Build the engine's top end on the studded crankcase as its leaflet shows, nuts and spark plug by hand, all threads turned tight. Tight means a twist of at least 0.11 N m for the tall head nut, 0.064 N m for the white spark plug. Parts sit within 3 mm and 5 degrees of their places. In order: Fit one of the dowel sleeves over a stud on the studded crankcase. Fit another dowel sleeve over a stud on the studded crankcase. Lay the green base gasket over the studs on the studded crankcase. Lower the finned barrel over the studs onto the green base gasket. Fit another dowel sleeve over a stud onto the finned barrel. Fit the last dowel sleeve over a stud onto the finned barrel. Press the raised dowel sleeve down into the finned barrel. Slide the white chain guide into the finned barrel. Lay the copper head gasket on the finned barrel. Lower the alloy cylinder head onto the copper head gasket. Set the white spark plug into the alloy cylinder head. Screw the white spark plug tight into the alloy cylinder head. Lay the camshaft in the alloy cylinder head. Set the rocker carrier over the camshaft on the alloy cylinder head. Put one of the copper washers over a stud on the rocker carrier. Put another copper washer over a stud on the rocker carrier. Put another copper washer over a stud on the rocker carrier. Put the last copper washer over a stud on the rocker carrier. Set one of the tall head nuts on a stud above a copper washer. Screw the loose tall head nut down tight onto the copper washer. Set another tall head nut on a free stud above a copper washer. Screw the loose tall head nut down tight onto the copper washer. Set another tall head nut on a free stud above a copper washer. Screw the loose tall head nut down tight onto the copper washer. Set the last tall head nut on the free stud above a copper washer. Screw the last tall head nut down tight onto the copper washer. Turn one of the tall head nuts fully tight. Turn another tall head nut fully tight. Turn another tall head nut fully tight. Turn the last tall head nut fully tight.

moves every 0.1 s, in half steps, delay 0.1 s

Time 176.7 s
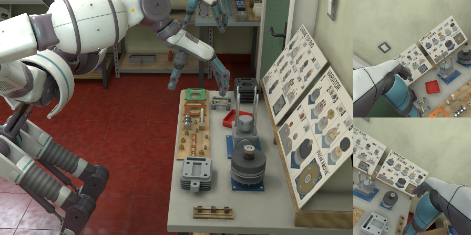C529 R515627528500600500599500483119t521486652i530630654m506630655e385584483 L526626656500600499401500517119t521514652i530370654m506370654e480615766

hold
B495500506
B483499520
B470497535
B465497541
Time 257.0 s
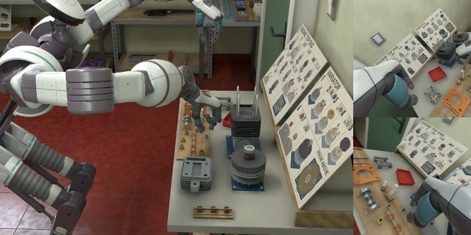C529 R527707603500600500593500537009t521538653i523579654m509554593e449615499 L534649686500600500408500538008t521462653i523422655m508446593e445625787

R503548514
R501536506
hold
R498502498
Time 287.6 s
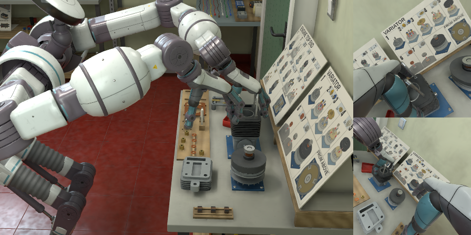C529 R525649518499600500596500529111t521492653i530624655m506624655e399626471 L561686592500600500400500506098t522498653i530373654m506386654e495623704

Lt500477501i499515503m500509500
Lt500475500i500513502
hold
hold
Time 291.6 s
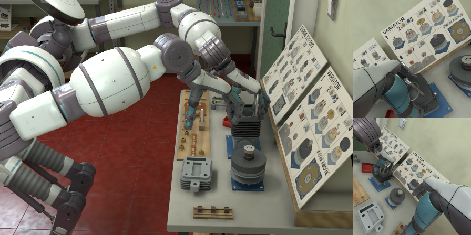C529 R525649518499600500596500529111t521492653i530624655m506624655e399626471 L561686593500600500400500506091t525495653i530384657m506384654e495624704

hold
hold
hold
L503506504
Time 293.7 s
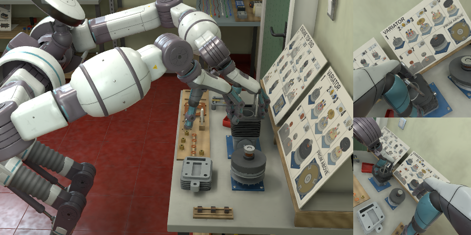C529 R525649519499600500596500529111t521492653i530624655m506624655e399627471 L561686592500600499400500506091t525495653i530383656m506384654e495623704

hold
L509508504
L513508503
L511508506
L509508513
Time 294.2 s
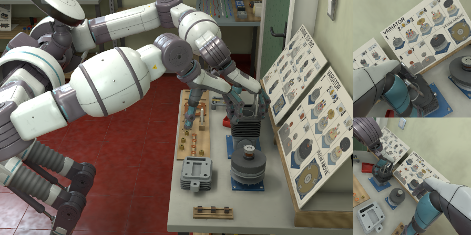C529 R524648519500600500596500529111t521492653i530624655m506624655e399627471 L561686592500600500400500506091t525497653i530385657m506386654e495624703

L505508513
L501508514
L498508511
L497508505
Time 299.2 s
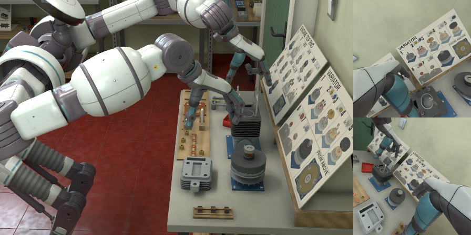C529 R525649519499600500596501529111t521492653i530624655m506624655e399626471 L562656594499600499400499505085t521513652i522371653m508445593e491609703

L483496518491476498500t500488501i500514501
L480494522489472498500t500489500i500512500
L480496520490472500500t500489500i500510500
L479498518492472500500t500489500i500510500
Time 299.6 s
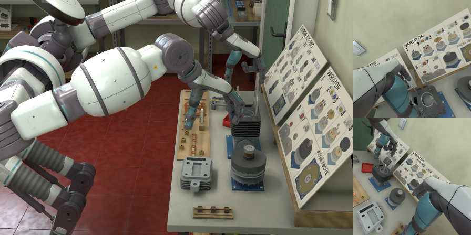C529 R525649519499600500596500529111t521492653i530624655m506624655e399626471 L559655597501600493401500490064t522500653i521387655m508446593e490608707

L481500518492474500500t500489500i500510500e495492513
L483508516489478498500t500489500i500511500e496498519
L486520513487482498500t500489500i500511500e498508523
L494534509489490498500t500490500i501511500
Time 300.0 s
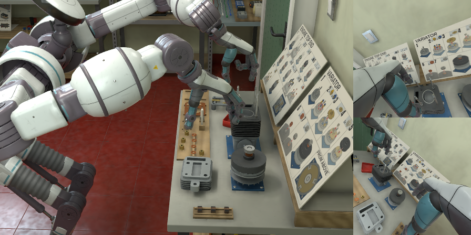C529 R525649518499600500596500529111t521492653i530624655m506624655e399626471 L555655600504599486404500471044t521487653i521400655m508446593e489608710

L499544504489498496500t500491500i501511500
L500548502489502496500t500491500i501511500
L500546502489500496500t500491500i501511500
L498546502489500498500t500490500i501505500e504526520
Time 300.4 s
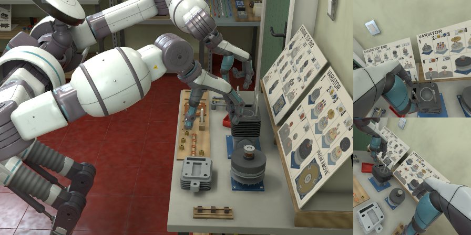C529 R525649519499600500596500529111t521492653i530624655m506624655e399626471 L554665601508597476405499467023t521474653i523416655m509446593e490615717

L498548502491500498500t500490500i500504500
L500548500t500498499i500505499m500500499
L500544500t500501500i499500500m500500499
L500526500498500500500t500499500i500500501m500499500
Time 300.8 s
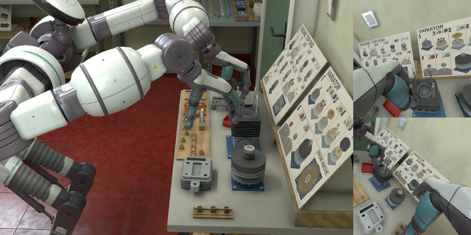C529 R525649519499600500596500529111t521492653i530624655m506624655e399626471 L554674601509595472406499467011t521464653i523421655m509446593e491620719

Lt500496499i500503499m499500500
Lt500499500i500501500m500500501
Lt500498500
Lt500496499i500504499m500500499
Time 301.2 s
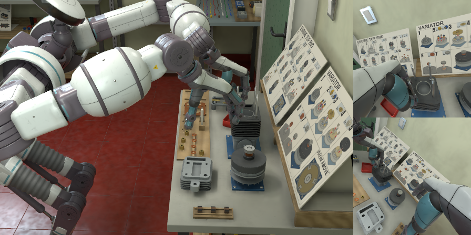C529 R525649519499600500596501529111t521492653i530624655m506624655e399626471 L554677601509595471406499467009t522463653i524424654m508445593e491622720

Lt500501500i500499500m500500499
L502504498502500500500t500500501m500501500
L500508492t500501501m500500501
L500510488502500500500
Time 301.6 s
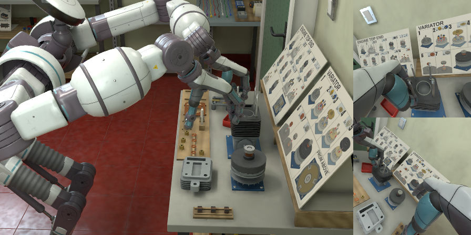C529 R525649519499600500596501529111t521492653i530624655m506624655e399626471 L554678601509595472406499467009t521463653i524423655m508446593e492622719

L502512487
L502512487502500500500
L500512488e503496483
L496508493502502500500
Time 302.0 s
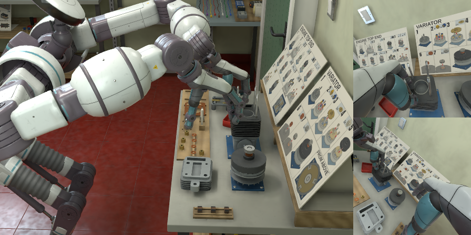C529 R525649519499600500596501529111t521492653i530624655m506624655e399626471 L554680599509596473406500467009t521463653i524422655m508446593e493623717

L496502499
L495500503
L495500503
hold
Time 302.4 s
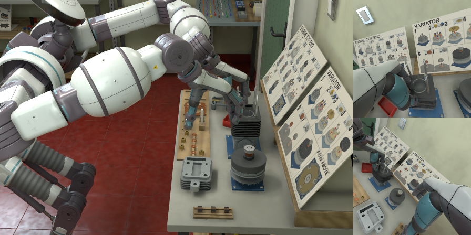C529 R525649519499600500596500529111t521492653i530624655m506624655e399627471 L553681598509596473405500468009t521463653i524422655m508446593e492622716

L498500500
hold
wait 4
L498502500
L496502503
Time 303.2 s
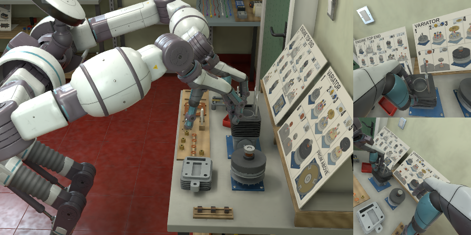C529 R525649519499600500596501529111t521492653i530624655m506624655e399627471 L553681598509596473405500468009t521463653i524422655m508446593e492622716

hold
L496502501
hold
hold
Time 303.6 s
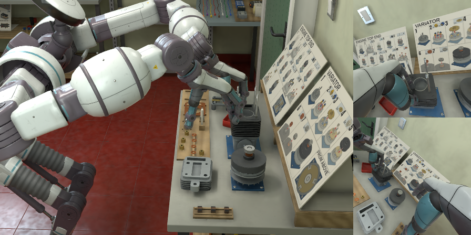C529 R525649519499600500596501529111t521492653i530624655m506624655e399627471 L552681599509596473405500468009t521463653i524422655m509445593e492622717

hold
hold
Li499501500
hold
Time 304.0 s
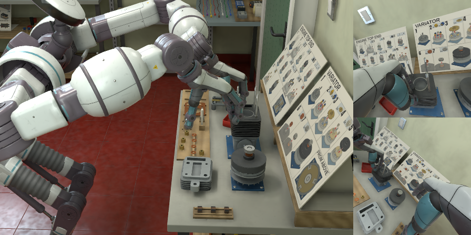C529 R525649519499600500596501529111t521492653i530624655m506624655e399627471 L552681599509596473405500468009t521463653i524421655m509445593e492622717

hold
hold
hold
hold
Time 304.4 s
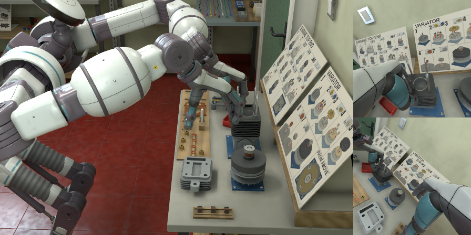C529 R525649519499600500596501529111t521492653i530624655m506624655e399627471 L552681599509596473405500468009t521463653i523421655m509445593e492622717

hold
Li500502499
hold
hold
hold
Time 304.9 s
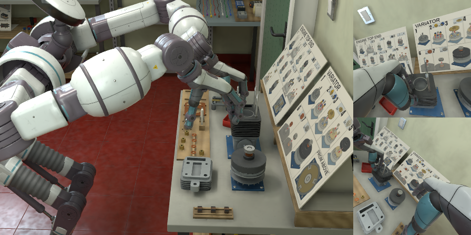C529 R525649519499600500596501529111t521492653i530624655m506624655e399627471 L552681599509596474405500468009t521463653i523421655m509445593e492622717

hold
hold
Li499502500
hold
hold
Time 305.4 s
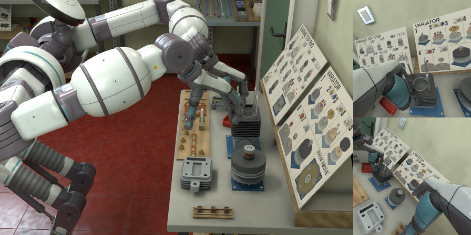C529 R525649519499600500596501529111t521492653i530624655m506624655e399627471 L552681599509596474405500468009t521463653i523421655m509445593e492622717

hold
hold
hold
hold
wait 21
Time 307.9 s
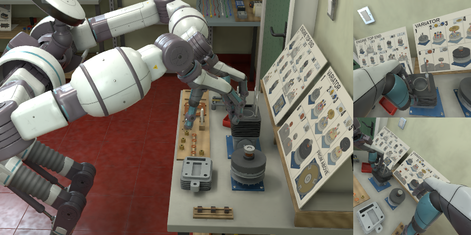C529 R525649519499600500596501529111t521492653i530624655m506624655e399627471 L552681599509596474405500468009t521463653i523421655m509445593e492622717

hold
L498502500i500503499
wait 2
L500502498
L502502498
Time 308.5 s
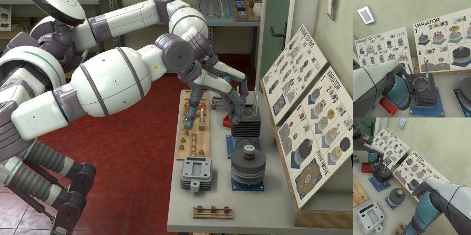C529 R525649519499600500596501529111t521492653i530624655m506624655e399627471 L552681599509596473405500468009t521463653i523422655m509445593e492622717

L504502497
L504502497
L504502497i499501500
hold
